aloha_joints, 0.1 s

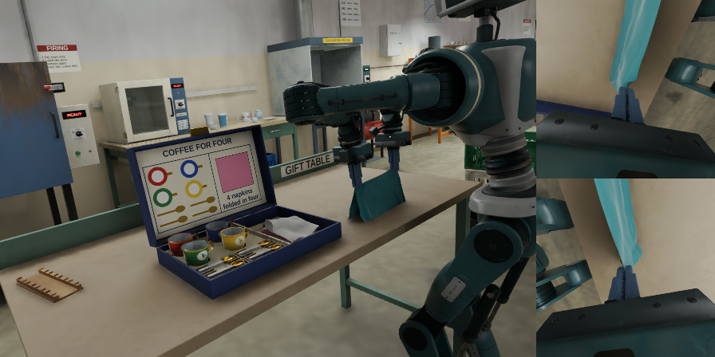R joints 106 22 -119 120 -82 59 0, 318 -44 123, -9 7 -99, 100 2 -9, 2. L joints 90 55 -105 130 -93 76 -14, 316 178 122, -9 -7 -99, -100 -3 9, 2. Torso joints 420. Base. Camera -374 1139 449, 73 -64 -24, -67 -73 -10
[1.579, 0.960, -1.834, 2.268, -1.627, 1.329, -0.236, 0.02, 1.842, 0.379, -2.075, 2.090, -1.435, 1.027, -0.002, 0.02, 0.420, 0.000, 0.000, 0.000]

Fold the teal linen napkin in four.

[1.598, 0.984, -1.814, 2.318, -1.578, 1.354, -0.217, 0.05, 1.866, 0.387, -2.046, 2.131, -1.387, 1.052, 0.016, 0.04, 0.420, 0.000, 0.000, 0.000]
